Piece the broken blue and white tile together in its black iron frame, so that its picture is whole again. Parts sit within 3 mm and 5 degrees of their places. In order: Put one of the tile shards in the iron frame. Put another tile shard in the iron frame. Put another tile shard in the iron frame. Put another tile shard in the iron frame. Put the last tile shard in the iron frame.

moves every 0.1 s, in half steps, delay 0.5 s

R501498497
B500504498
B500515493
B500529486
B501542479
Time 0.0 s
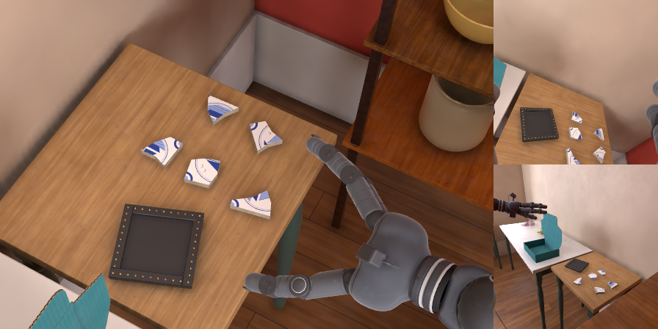C558 R521720371422527557543458579152t500408677i515590678m485590678e628620384

B501553474
B502560471
B502562469
B502560470
B501555473
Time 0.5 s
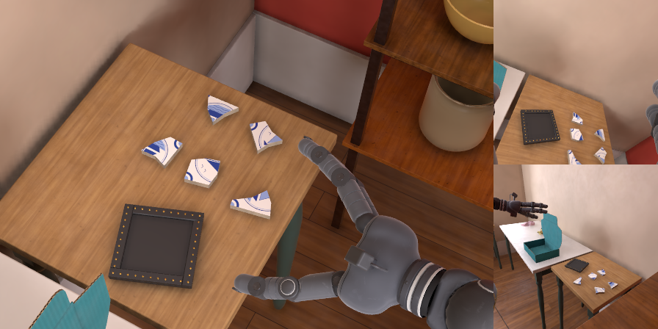C558 R516719369424527559546458578152t500408677i515590678m485590678e624620380

B501546478
B500533484
B500519491
hold
hold
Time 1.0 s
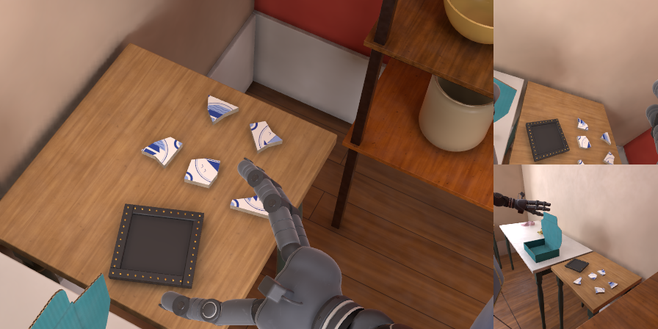C558 R496720362431527567554458573152t500408677i515590678m485590678e606620363

hold
hold
hold
hold
hold
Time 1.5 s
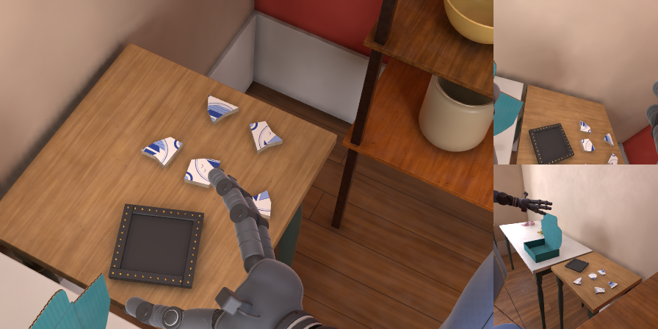C558 R489720360433527570557458571152t500408677i515590678m485590678e596620355

hold
R501504504497500500500t500508500i500492500m500492500e506498501
R502514513492502499500t500512500i500488500m500488500e516494501
R503528528484504499500t500511500i500489500m500489500e519494516
R504540542477506499500t500509499i500490499m500490499e509498553
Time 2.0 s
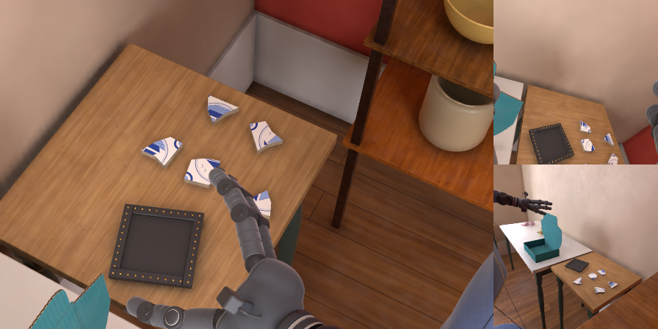C558 R488720360433527569556458571152t500408677i515590678m485590678e596620355

R505556561468508497500t500507499i500489499m500489499e496508602
R506570575461510494500t500506500i500489500m500489500e492516640
R510584587454514495500t500506500i500488500m500488500e494528666
R515594591450518493500t500507500i500488500m500488500e500542682
R521598592447522489500t500508500i500488500m500488500e507556687
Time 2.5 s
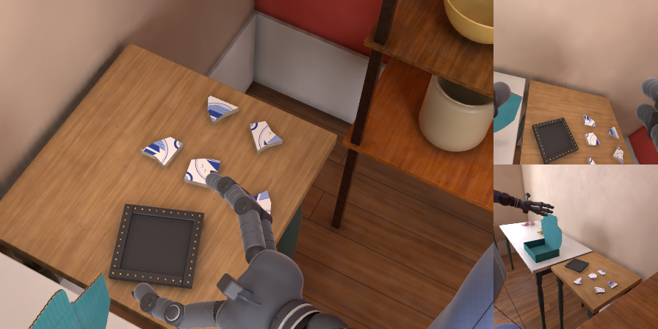C558 R489724364435533568558463573134t500421677i515577679m485577679e599619355

R522600591447524489500t500508500i500488500m500488500e513570685
R524600589449528488500t500509500i500488500m500488500e515578675
R524600587450528487500t500509500i500488500m500488500e521586663
R526594585454530485500t500510500i500495500m500495500
R528588581454532482500t500510500i500495500m500495500
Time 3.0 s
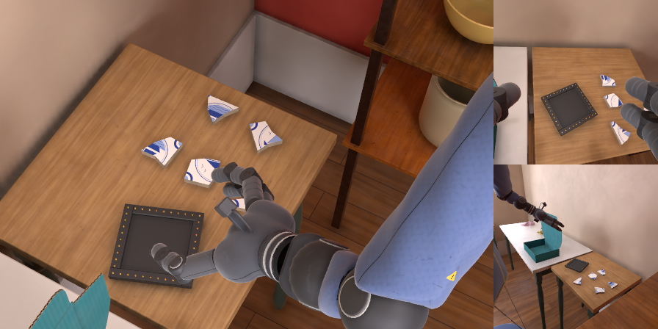C558 R491747386445561557566489574105t500432677i515559678m485559678e597625391

R530584577457534479500t500510500i500496500m500496500
R528580574461532481500t500511500e525586598
R526574565467530482500t500505499i500495499m500495499
R526566558471528481500t500502500i500499500m500499500
R521562549477524482500t500505500i500496500m500496500e503582565
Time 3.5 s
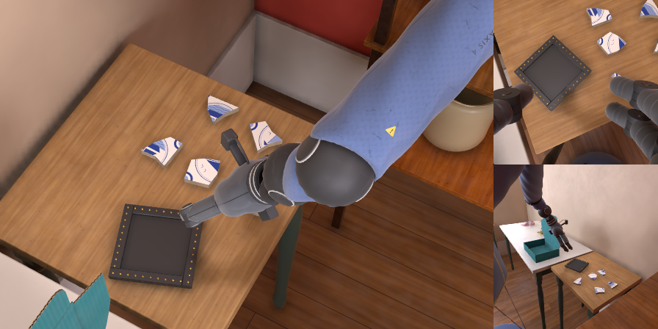C558 R499774410467588535583510554077t500445677i515544678m485544678e601645435

R517556542481520484500t500513498i500492499m500492499
R514550532486516488500t500502500i500499500m500499500
R511538524490512490500i500504500m500504500
R508530514494508492500
R503522508498504497500
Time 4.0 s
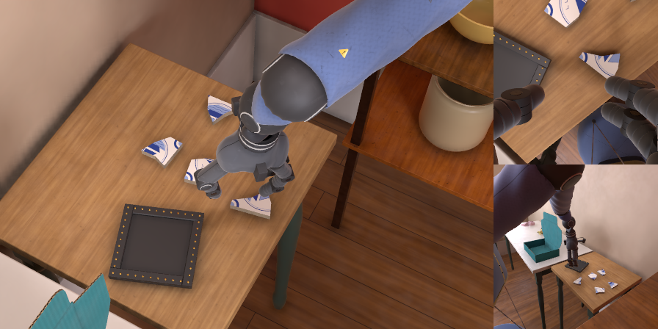C558 R507795428490599511596507526061t500456676i515540678m485540678e607667459

R500516500499502498500
R500508497
R500502497
hold
R499498498
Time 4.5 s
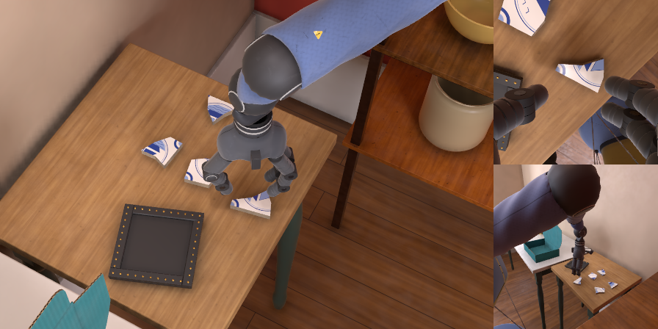C558 R510807435500600500599500514058t500459676i515539678m485539678e606680468

hold
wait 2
R499496496
hold
R499496496
hold
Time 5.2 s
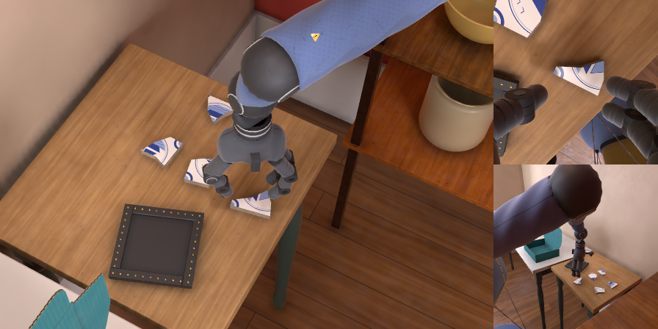C558 R510809435500600500599500513059t500459676i515540678m485540678e605682469

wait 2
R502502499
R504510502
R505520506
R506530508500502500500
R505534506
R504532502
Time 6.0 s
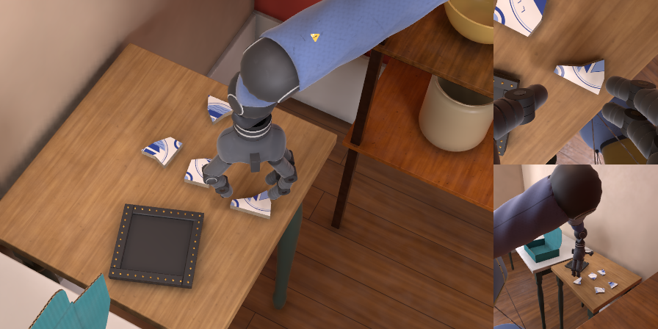C558 R510809435500600500599500513059t500459676i515540678m485540678e605682469

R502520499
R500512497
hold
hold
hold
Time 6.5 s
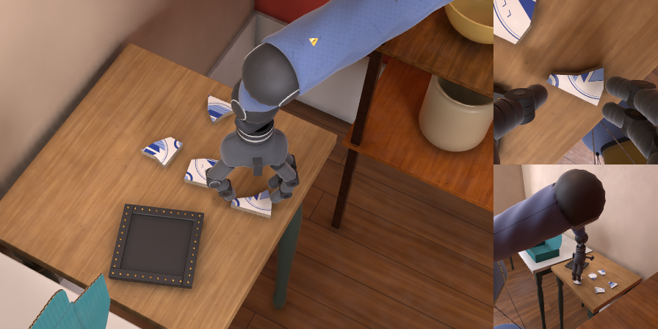C558 R511816437500600499599500512059t500459676i515540678m485540678e605686472

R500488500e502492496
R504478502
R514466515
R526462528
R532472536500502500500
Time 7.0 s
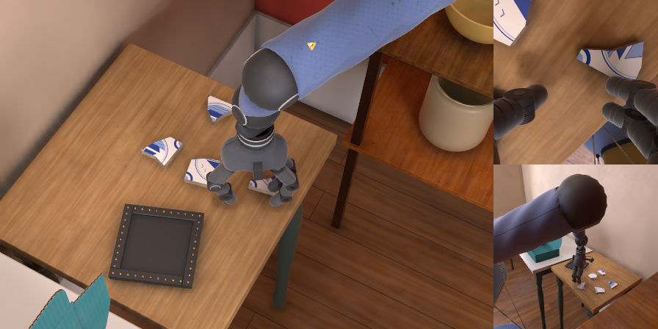C558 R512819437500600500599500512059t500459676i515540678m485540678e605688473

R532492536
R523518528
R512536516
R504538505
R500524500e494512505
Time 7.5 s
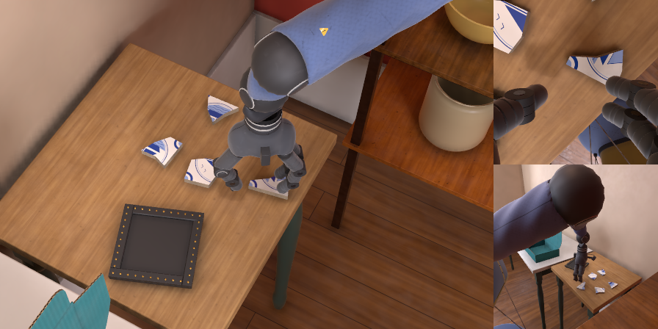C558 R515812442500600500599500512059t500459676i515540678m485540678e610684472

R500510497
hold
hold
hold
R498502497503502500500
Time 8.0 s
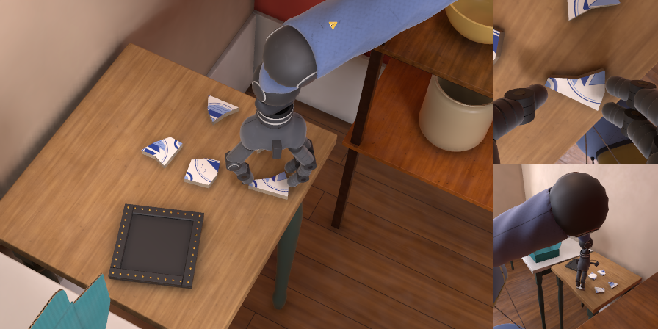C558 R519819447500600499599500512059t500459676i515540678m485540678e615688476

R498508497
R499510498t500504499i500497500m500497500
R499508498t500503500
R500504497t500504500i500496500m500496500
Rt500504501i500496501m500496501
R500500497t500504500i500496500m500496500
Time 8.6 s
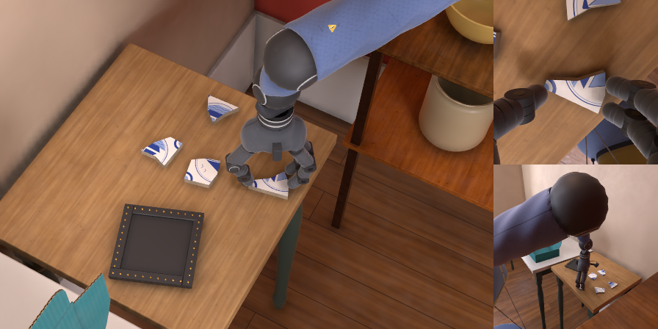C558 R520820447500600500599500511059t500459676i515540678m485540678e614688476

Rt500505500i500495500m500495500
Rt500505500i500495500m500495500
Rt500500501i500495500m500495500
Rt500503499i500498499m500497499
Rt500510497i500493498m500493498
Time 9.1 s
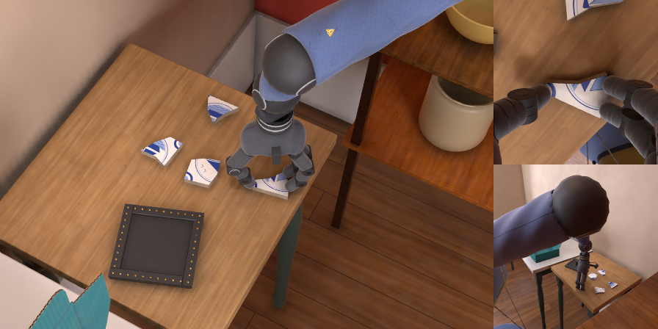C558 R520822447500600501599500511050t500464677i515536678m485536678e614689476

Rt500517495i500488497m500488497
R498500497t500519495i500486497m500486497
R498492497
R498482497500502500500t500519494
R498464497500506500500
R495452494500512500500
R488450491500524500500
R480456487500536500500
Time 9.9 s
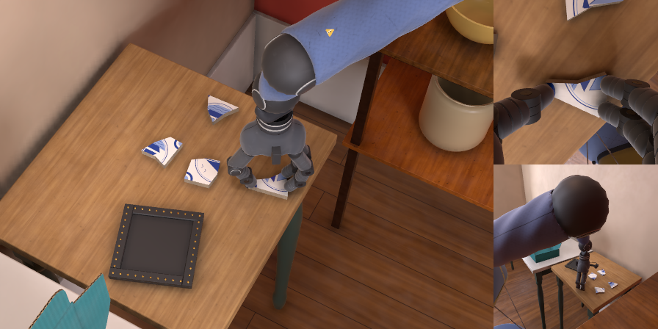C558 R519822447500600501599500511047t500466677i515535678m485536678e613689476

R473470483500550500500e480496493
R467484479500562500500e469508495
R459492475500576500500e460518497
R455496473500586500500e454526499
R454496472502592499500e452528499
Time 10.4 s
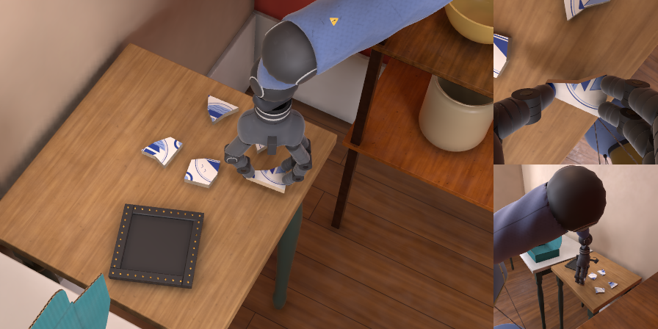C558 R517811446500600500600500494047t500466677i515535678m485536678e615685474

R451498471500594500500e450530497
R451500471500594500500e452530496
R451498471500594500500e452530496
R453498470500594500500e452532496
R451496471500594500500e452530493
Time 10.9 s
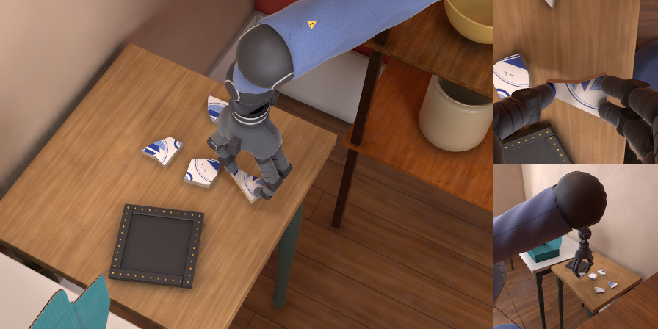C558 R508809441500600500578500437047t500466677i515535678m485536678e607687473

R454498472500592500500e452534493
R454498472500592500500e455512483
R455498473500588500500e456468461
R457496475500584500500e458460457
R462496476500576500500e462466459
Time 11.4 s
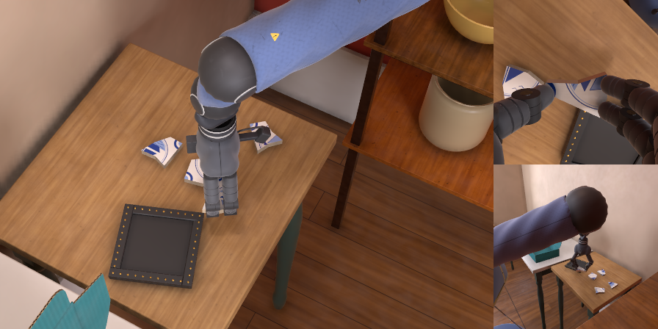C558 R494809433500600500495500400047t500466677i515535678m485536678e592695471

R467500479500568500500e471486474
R471500484501556502500e475506486
R478502487501546502500e478520497
R483506488500534500500
R486508491500526500500
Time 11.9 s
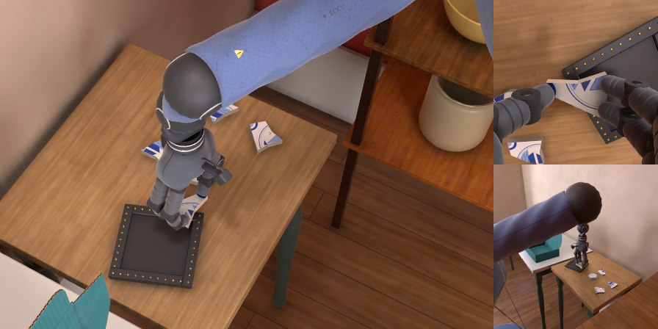C558 R483809427501600500430500428047t500466677i515535678m485536678e582692464

R492510493500514500500
R496506495501506502500
hold
R500498497500500500500
hold
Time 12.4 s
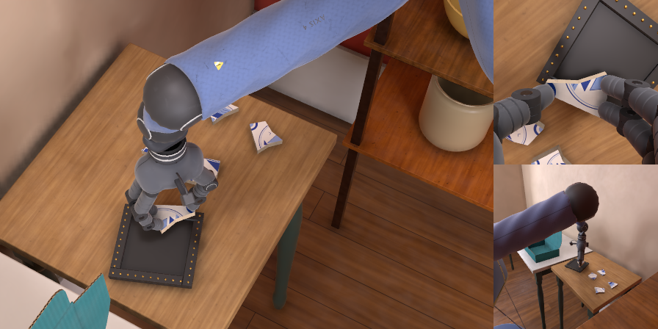C558 R477810424500600500407500464047t500466677i515535678m485536678e576692460

hold
R496506495500502500500
R495514494501504502500
R497516492501504502500
R499510496
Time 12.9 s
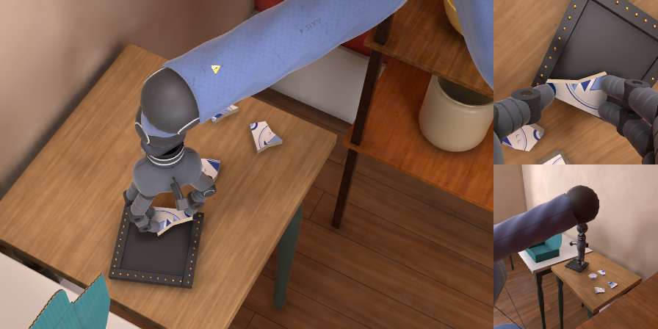C558 R477812424500600500405500469047t500466677i515535678m485536678e574694460

R500506497
R499506498
R499510498
R500512497
hold
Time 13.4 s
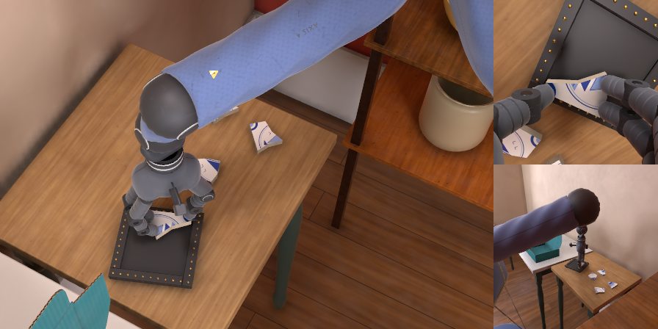C558 R476815423499600500404499471047t500466677i515535678m485536678e574696460

hold
hold
hold
Rt500513496i500489497m500489497
Rt500503499i500497499m500496499
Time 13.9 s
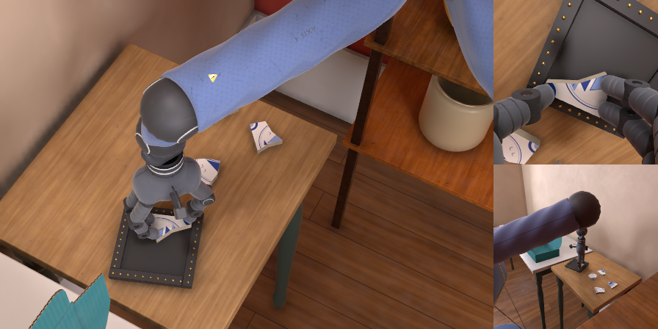C558 R476818423499600500404499471047t500466677i515535678m485536678e573698461

Rt500496500i500502500m500501500
Rt500495500i500503500m500502500
Rt500495500i500504500m500503500
Ri500502500m500502500
Rt500499500
hold
R499496498
R499492498
R500488497
R502484499t500504500i500496500m500496500
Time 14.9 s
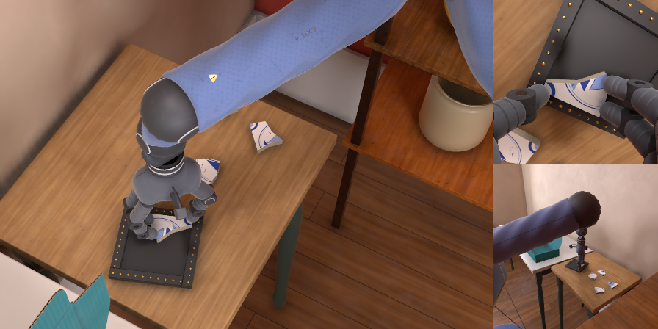C558 R476817423499600500404499471055t500460676i515538678m485538678e573698461

R502478503500494500500t500505500i500495500m500495500
R502472513500486500500t500501500i500499500m500499500e509478496
R509472533500472500500t500505499i500496499m500496499
R515474554500456500500t500501500i500499500m500499500
R523486578500438500500t500505499i500496499m500496499
R525492594500426500500t500508498i500493499m500493499e538468504
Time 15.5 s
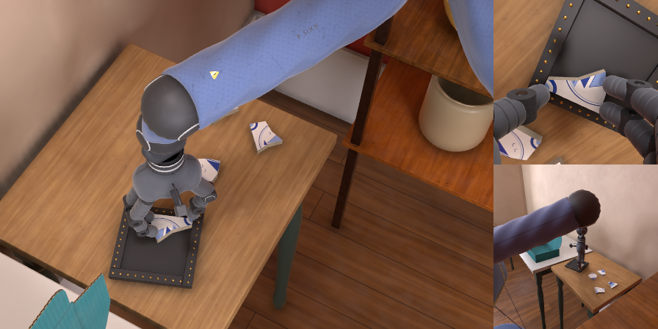C558 R476815423499600500404499471051t500462676i515536678m485536678e574697461

R525496601502420499500t500499500i500500501m500501500e535456494
R527494600503418500500t500496501m500503501e531460495
R528496599501418502500i500504501m500504501e530472500
R528496601500418500500t500498501
R528498601500418500500
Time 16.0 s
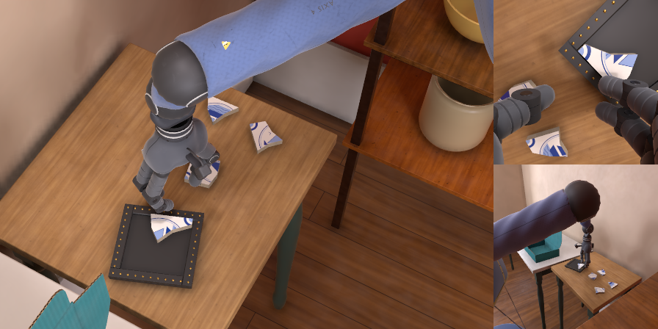C558 R480810437499600500423499437042t500468676i515532677m485532678e581691462

R525498601503418500500
R526502595503420500500e512500506
R523506588501426502500e516528525
R520516575501440502500e519548539
R516526558503454500500e513554538
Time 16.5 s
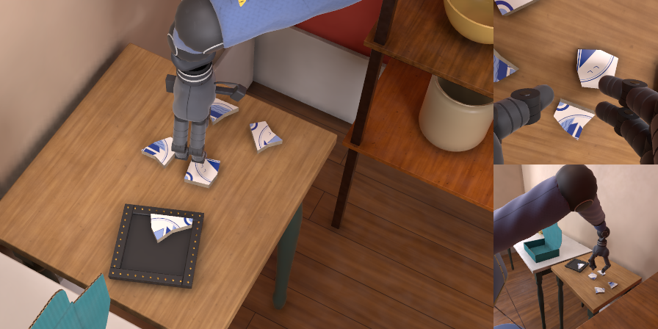C558 R487810464500600499486499401045t500465676i515533678m485533678e589681461

R510528537503466500500e504546529
R503524518503480500500e501538522
R502518506503492500500e498530514
R500512500
R500504497500500500500
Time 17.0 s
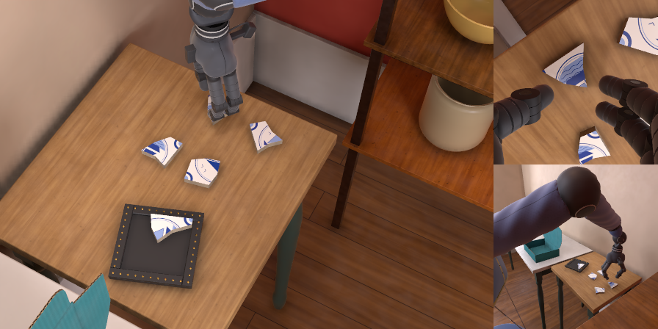C558 R493813488500600499548499412045t500465677i515533678m485533678e595684466

hold
hold
hold
R500506497
R504514495500502500500i500499500
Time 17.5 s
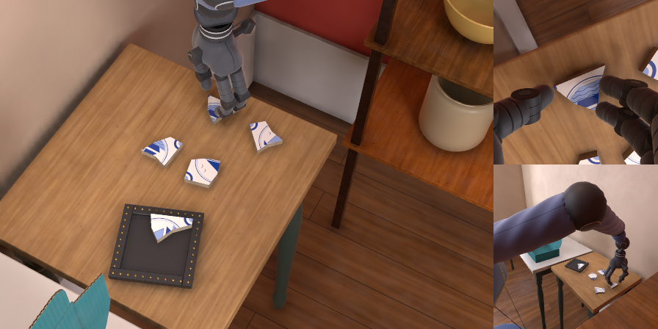C558 R494818492500600500559500419045t500465677i515533678m485533678e596691471

R504516495t500504499i500496499m500497499
R500512497t500503500i500496500m500497500
R498508497t500505500i500495500m500495500
R499502496t500504500i500495500
Rt500505500m500495500
Rt500505500i500499500m500495500
R499502498m500499500
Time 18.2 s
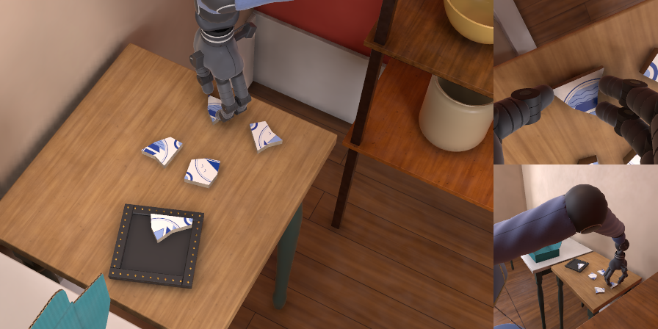C558 R495821492500600500558500418044t500466676i515532678m485533678e596693472

Rt500503499i500497499m500497499
Rt500509497i500491498m500491498
Rt500516494i500486496m500486496
Rt500517494i500485496m500485496
hold
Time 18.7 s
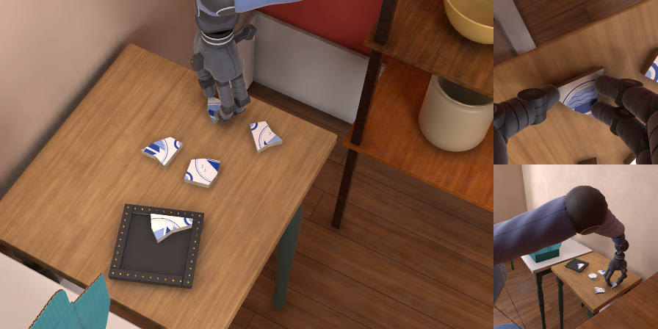C558 R495822492500600500558500419034t500472677i515529678m485529679e596694472

R499494498
R499484496502502499500
R498464487502506499500
R496450471501512502500
R492448449500522500500
R488456427500532500500
R480472403499544498500e484494492
R477486385499552498500
R476494373499556498500
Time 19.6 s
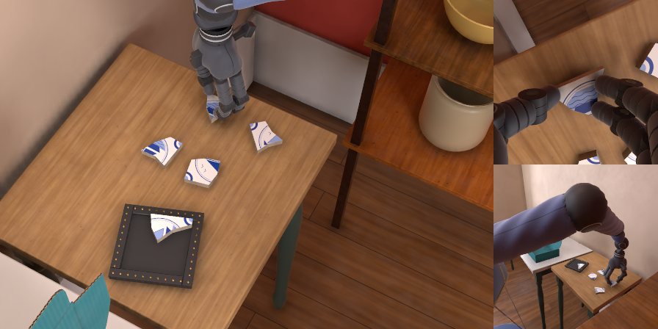C558 R494817490500600500555500417034t500472677i515529678m485528679e596692471

R478498372499556498500
R479496374499558498500e460518490
R478498372499558498500e455518486
R476498373499558498500e451516481
R476500381499554498500e451492467
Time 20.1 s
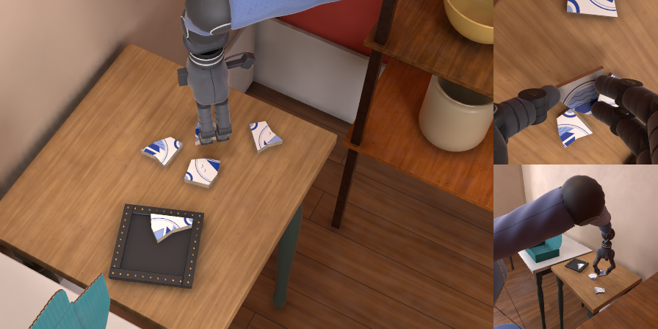C558 R490810467500600501522501402034t500472677i515529678m485528679e596688469

R481500394500548500500e454486465
R485502409498540501500e461500477
R487508432497532500500
R490512453497522500500
R494510472500512500500
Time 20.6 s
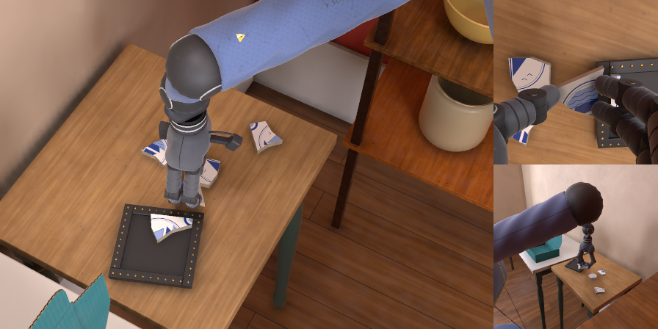C558 R484810435500600501470501405034t500472676i515529678m485528679e585692465

R499504486500504500500
R500500493
hold
R499498498
hold
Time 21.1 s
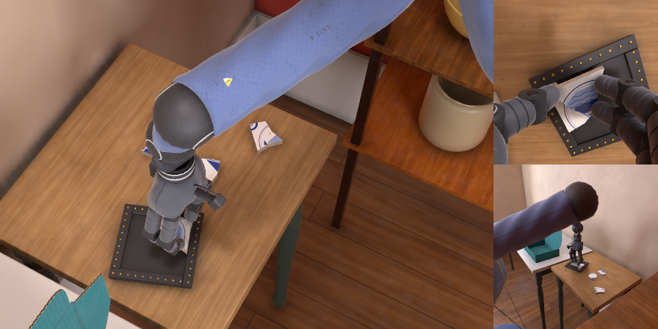C558 R481812416500600500444500417034t500472677i515529678m485528679e575691459

hold
R500502500500502503500
R498508501
R498510501
R499508498
R500506500
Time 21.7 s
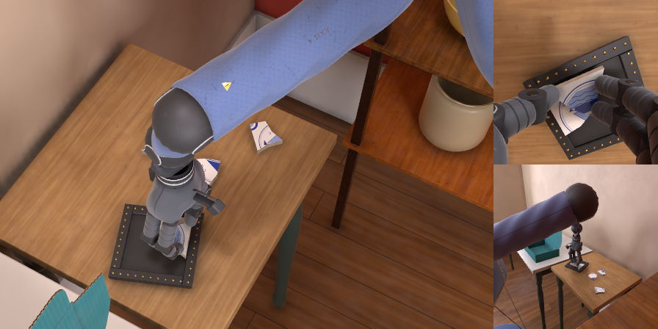C558 R481812415500600500443500418034t500472677i515529678m485528679e574692459

R500506503
R498508501
R499508498
hold
hold
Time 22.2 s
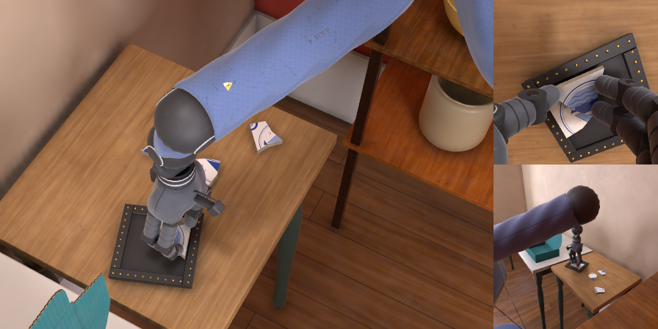C558 R481815416499600500442499418034t500472677i515529678m485528679e575694460

hold
Rt500515495i500487496m500487496
Rt500507498i500493498m500493498
R500496497t500498499i500500499m500500499
Rt500495500i500502500m500503500
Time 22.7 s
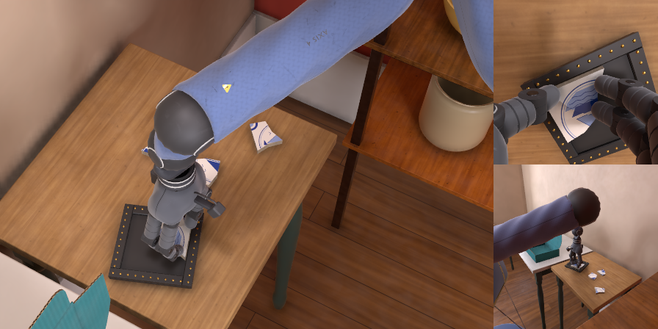C558 R481817417499600500442499418034t500472677i515529678m485528679e574696461

Rt500495500i500503500
Rm500503500
Rt500499500m500501500
R499496498
R499492498
R500486497
R504480502500496500500t500497500i500503500m500503500
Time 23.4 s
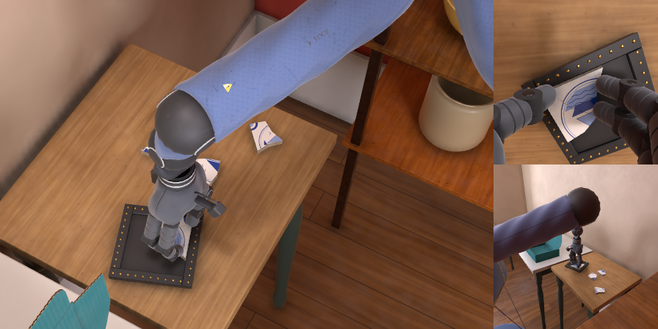C558 R481816416499600500442499418040t500468676i515530678m485531678e575695461

R508476511500492500500
R521476535500480500500
R538478561500462500500e553474518
R554484589500446500500e573470525
R565490608500436500500e583472528
R570496618502430499500
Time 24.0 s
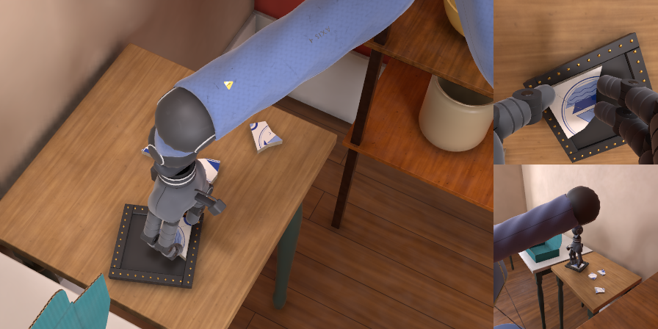C558 R481814417499600500443499418043t500467676i515532678m485532678e576694461

R569496620503428500500
R570500618502430499500
R567502614502432499500e570484518
R559510600503440500500e557488513
R547520580503450500500e541500512
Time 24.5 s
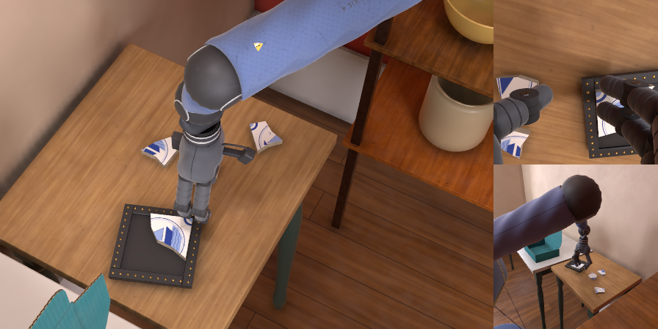C558 R494810439499600499484499401047t500464676i515534678m485534678e596686467

R533528555502464499500e521512512
R520530530502480499500e508516511
R510522513503492500500e502514509
R501514502
R499506498
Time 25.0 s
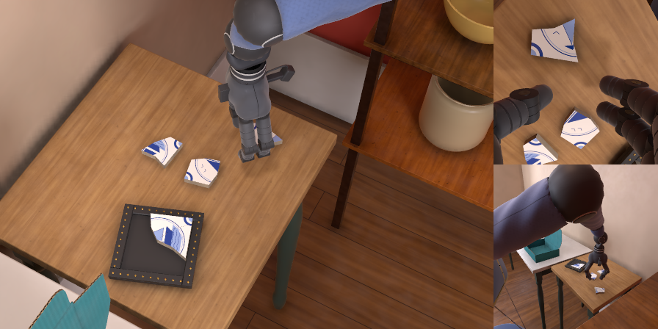C558 R509811466500600499538500407047t500464676i515534678m485534678e611682472

R499502496500500500500
R500498497
hold
hold
R499504496502502499500
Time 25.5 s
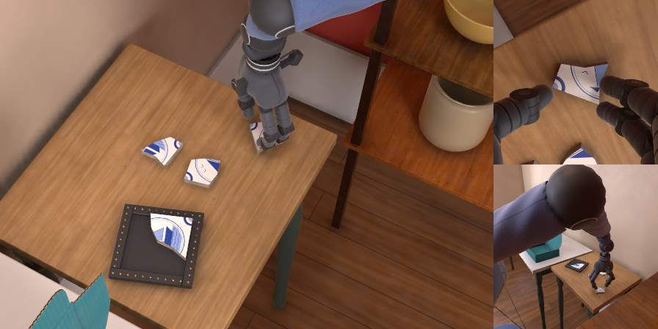C558 R515818475500600500554500416047t500464676i515534678m485534678e615685474

R500510493m500499500
R501514492500502500500t500504499i500497499m500496499
R501512494t500503500i500497500m500496500
R500508497t500504500i500495500m500495500
Rt500504500m500495500
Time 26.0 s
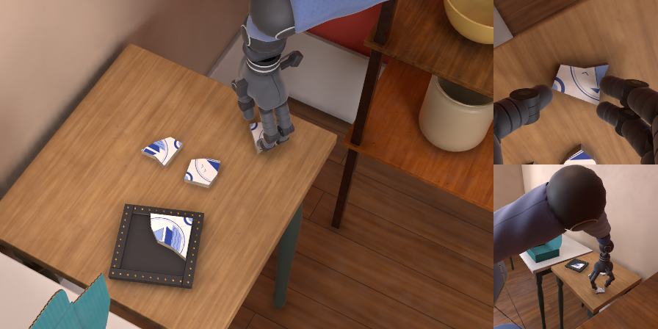C558 R515819475500600500554500416047t500464676i515534678m485534678e615685474

Rt500504500i500495500m500495500
Rt500504500i500495500m500495500
Rt500504501i500501500m500501500
Rt500505499i500495499m500495499
Rt500511496i500490497m500490497
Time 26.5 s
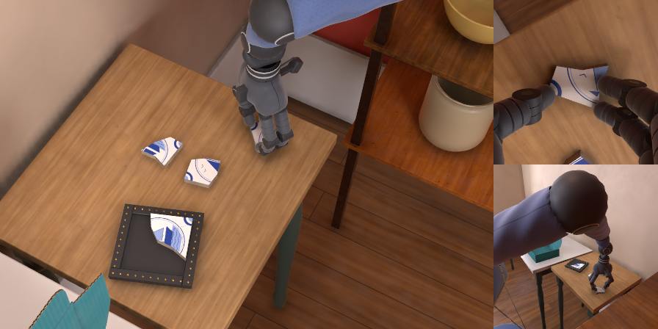C558 R515822474500600500553500415041t500467676i515531678m485531678e614687475

R500500497t500516494i500485496m500485496
R500492497
R498482497
R490464487500502500500
R478450474502504499500
R457450455502508499500e462476476
R432460436500512500500e439484471
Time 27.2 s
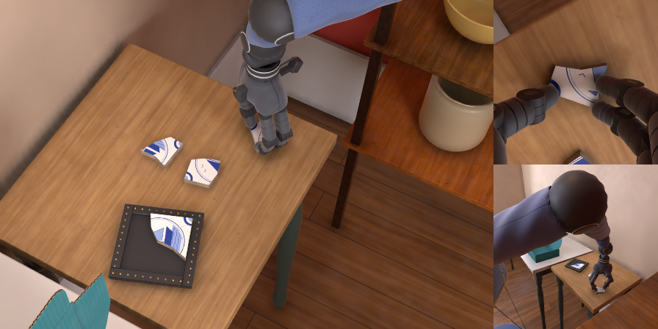C558 R515822474500600500553500415036t500471677i515530678m485529678e614687475

R414474417500516500500e417498469
R404486407500518500500e403510467
R399494401500520500500e397516465
R396496400500520500500e396520460
R398498399500520500500e397522455
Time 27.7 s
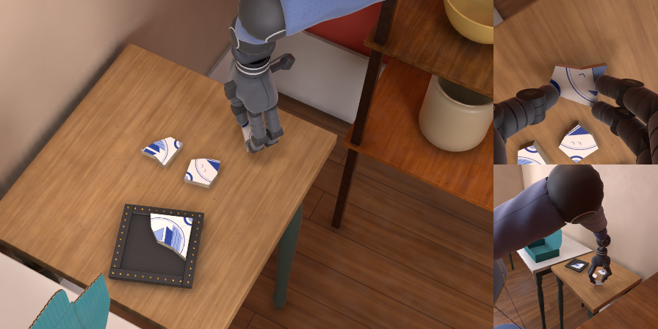C558 R508812468500600500549500413036t500471677i515530678m485529678e611683471

R400500402500518500500e400524449
R409500411501516502500e410526452
R422502421500514503500e423524457
R440506440498512501500
R456510458500508500500
